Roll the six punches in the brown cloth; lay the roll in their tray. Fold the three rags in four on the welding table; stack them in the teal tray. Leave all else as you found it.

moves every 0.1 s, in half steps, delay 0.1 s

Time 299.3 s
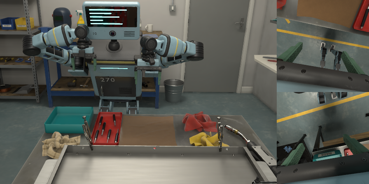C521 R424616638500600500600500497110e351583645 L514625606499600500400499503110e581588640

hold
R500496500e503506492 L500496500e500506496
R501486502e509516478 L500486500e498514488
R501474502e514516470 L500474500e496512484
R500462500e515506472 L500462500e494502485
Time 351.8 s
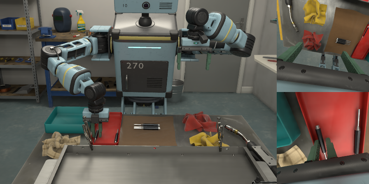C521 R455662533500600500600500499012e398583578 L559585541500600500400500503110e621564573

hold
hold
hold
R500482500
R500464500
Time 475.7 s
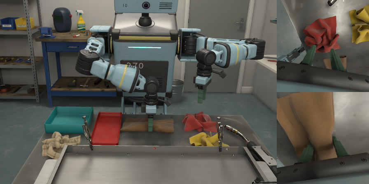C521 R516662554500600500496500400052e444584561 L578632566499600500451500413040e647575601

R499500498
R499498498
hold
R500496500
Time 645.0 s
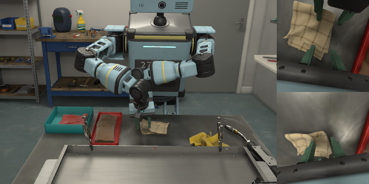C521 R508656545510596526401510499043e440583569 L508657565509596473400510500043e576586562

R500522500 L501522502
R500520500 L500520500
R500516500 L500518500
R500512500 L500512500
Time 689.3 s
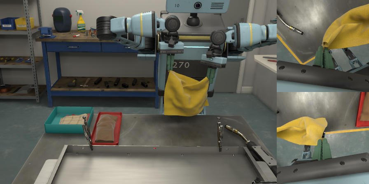C521 R539596578499600501401500488002e464549589 L587611574489599489429500571004e670549574

hold
hold
hold
R500500487 L498500488
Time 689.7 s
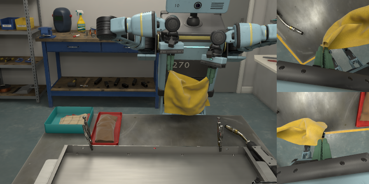C521 R539596578499600501401500488002e464549589 L587611574489599489429500571004e670549574

R498500474 L496502475
R496502462 L495504464
R495502451 L495504455
R495502442e508502494 L493504447
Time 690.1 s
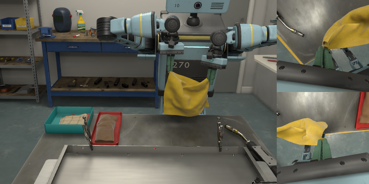C521 R538596573500600501401500488002e464550588 L587612570489599489429500571004e670551573

R495502437 L493504443e492508493
R495502433 L491506439e486508491
R494502431 L492506437e484508490
R494504431 L493510438
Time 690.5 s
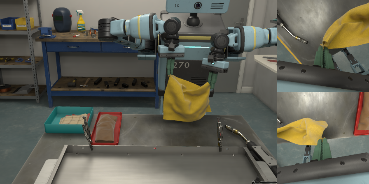C521 R537596560500600501401500488002e466551586 L585613557489599489429500571004e668553571

R494500431 L492506437
R494504431498500501500 L492510437
R495508429 L491512435
R495510421 L491518430
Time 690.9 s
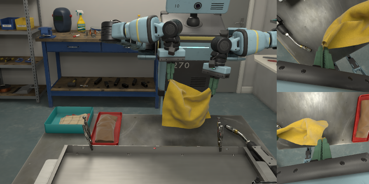C521 R535597545500600501401500488002e471554582 L583615544489599490429499571004e664556569

R495514417 L491522426
R495518421 L491526430e466516486
R495520433 L493528438
R496520453 L494530458
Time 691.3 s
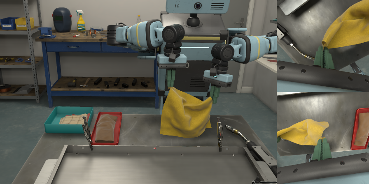C521 R534599528500600502401500488002e478557577 L581619528489599490429499571004e657560566

R498524474 L495532478
R501534502 L496536502496500502500
R502542526 L498544522494500505500
R502550544 L498548539492500506500
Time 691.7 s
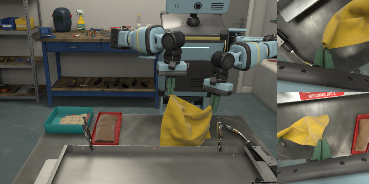C521 R534606522500600501401500488002e479561576 L579628524488599488429500571004e656566565

R500556552e463514515 L500550547491500509500
R500556552e468518512 L499548546491500509500
R502552551e472522510 L498546544493500508500
R501552549e475524508 L498546544494500505500
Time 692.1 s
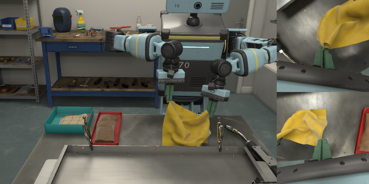C521 R534616532499600500401500488002e474564578 L579637532482597482429500571004e661569565

R500550547e476518510 L500542543494500505500
R502550548 L500542543495500507500
R502548548 L500542543495500507500
R502548546 L501538540496502505500
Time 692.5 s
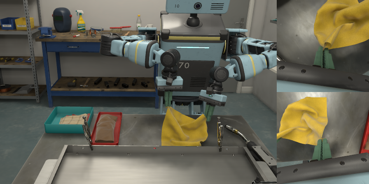C521 R534628542499600500401500488002e468568580 L579646541478595478429500571004e665573566

R501546545 L500536536497500504500
R502546544 L499534532
R503544546 L499530528498500501500
R502546548 L501528524
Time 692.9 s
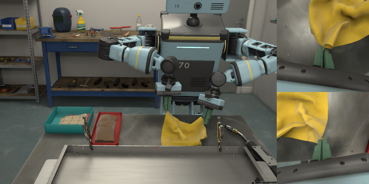C521 R535638552499600500401499488002e465573581 L579654549475594476429499571004e667579566

R502546548 L501530524
R502542544 L500526522
R502538539502498499500 L501522520
R503532532e498510501 L501518515e496506500
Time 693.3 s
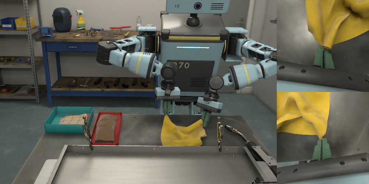C521 R535648562499600500401499488002e464578582 L579660554475594475429500571004e666583566

R503522523 L500512509
R501510511
R500504504 L501504502
hold
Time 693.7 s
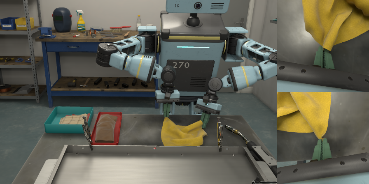C521 R536653567499600501401500487002e464580582 L580663557475594475429500571004e666584566

hold
L500502500500500500504
hold
L501502502500500500509
L504500503
L502500504502500499509
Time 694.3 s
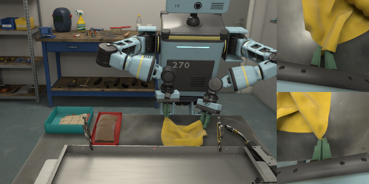C521 R536653567500600501401500487002e464580582 L580663557475594475429500571014e666584566

L504500503
L501500502500500500505
hold
L501500502
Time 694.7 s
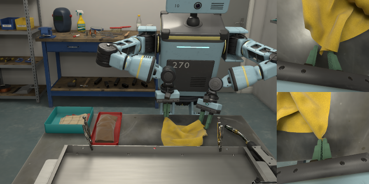C521 R536653567500600501401500487002e464580582 L580663557475594475429500571028e666584567

hold
hold
hold
L502500499497500504497
L502500499492500506492
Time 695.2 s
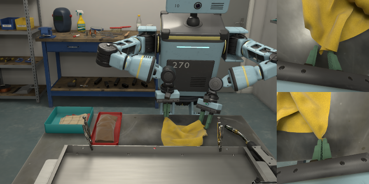C521 R536653567500600501401500487002e464580582 L580663557474593475429500571025e667584567

L503502501491500509500
L503502501493500508496
L503502501496500505500
hold
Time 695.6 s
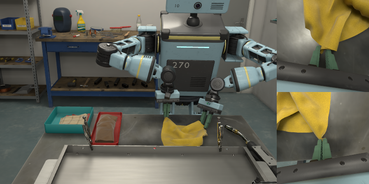C521 R536653567500600501401500487002e464580582 L581663557469590470429499571016e670586568

hold
hold
L503504501499500498495
hold
L504504498502500499497
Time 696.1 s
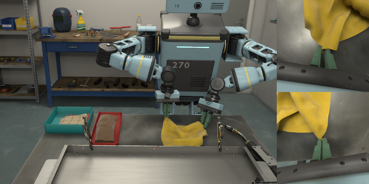C521 R536653567500600501401500487002e464580582 L581663558469590469430500571012e670587568

L504504498502500499494
L505504497499500498503
hold
L502504499
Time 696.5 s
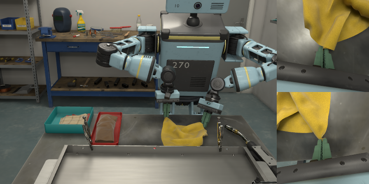C521 R536653567500600501401500487002e464580582 L581663557469590469430500571011e671587569

hold
L499504503502500499497
hold
hold
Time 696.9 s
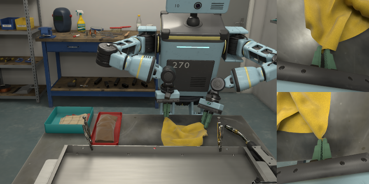C521 R536653567500600501401500487002e464580582 L581663558469590470430500571005e671587569

L502504499
L502504499500500500495
hold
hold
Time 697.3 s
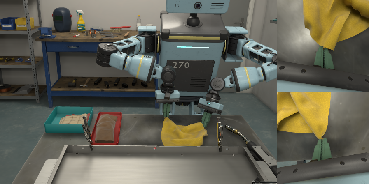C521 R536653567500600501401500487002e464580582 L581663558469590470430500571003e671587569

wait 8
R498494496 L505492502
R497488495 L508478503
R495480491 L507462505
R494476489 L505454506
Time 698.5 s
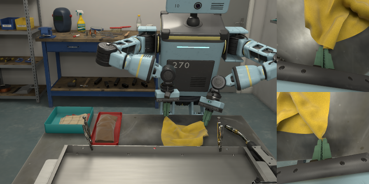C521 R535650566499600501401500487002e463579583 L582659558469590470430500571003e672584569

R495472487 L504450503
R497468486 L504450498501500497500
R496464479 L503448492504500495500
R497460472 L501446484506502495500
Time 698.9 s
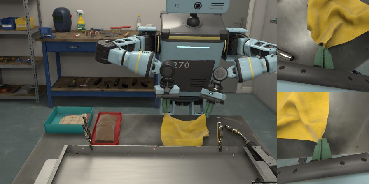C521 R535644563500600501401500487002e462576583 L583649559470591470430500571003e674578569

R496454466 L500444478508502494500e494448501
R498450465498500501500 L501444477507502492500
R499448467 L501442475507502492500
R500446469 L501440477507502492500
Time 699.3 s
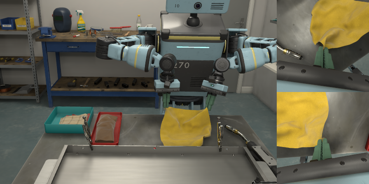C521 R534634556499600501401499487002e463572583 L583637554474593475431500572003e673568570

R499444476 L502440481505502493500
R499444485e504468503 L501440488504502495500
R497442495e501464506 L501438497
R499440503 L502436504
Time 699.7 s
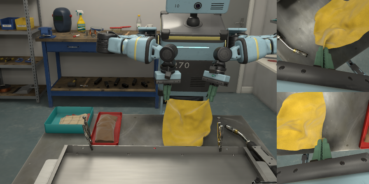C521 R533622552499600501401500487002e464566583 L583624551478595479432500573003e672561571

R499438507 L502434508
R499438512 L502436512
R498440514500502500500e500482504 L504438516e503464514
R498444519e498472510 L503444519e501464515
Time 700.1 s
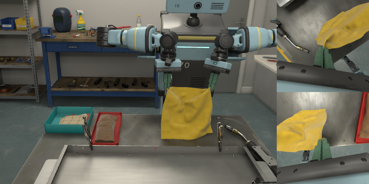C521 R533608554499600500401500487002e464559585 L584609553478595479432500573003e673554573

R499454521e497472511 L500454522
R499460525e497476511 L500460527e502484508
R500468536e493482513 L502468535e504480512
R501470545e489484514 L501472545
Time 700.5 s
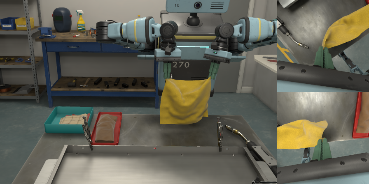C521 R533599559500600500401500488002e463554587 L584600558478595479432500573003e673548576

R500472552e489480517 L500472552
R500474552 L502476551
R501482542502500499500 L501482542
R500490531 L500492531
